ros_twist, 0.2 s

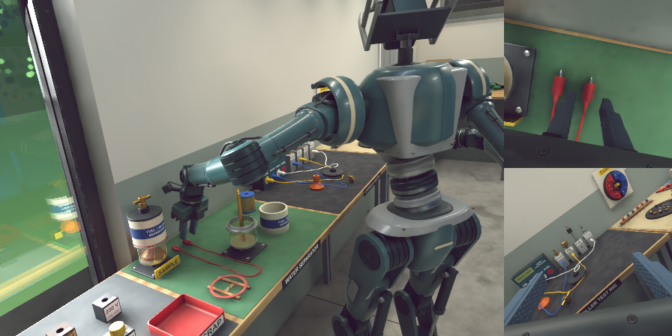R 279 -341 188, 96 26 -7, 22 -91 -34, 110. L 262 613 44, 26 17 -95, 54 -84 -1, 32. Base. Camera -787 742 567, 90 -31 -31, -35 -93 -10

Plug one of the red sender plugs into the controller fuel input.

right_twist: {linear: {x: 0.000, y: 0.000, z: 0.000}, angular: {x: 0.00, y: 0.00, z: 0.00}}
right_gripper: {position: 0.110}
left_twist: {linear: {x: 0.024, y: 0.012, z: -0.081}, angular: {x: 0.00, y: 0.00, z: 0.00}}
left_gripper: {position: 0.032}
cmd_vel: {linear: {x: 0.000, y: 0.000}, angular: {z: 0.00}}
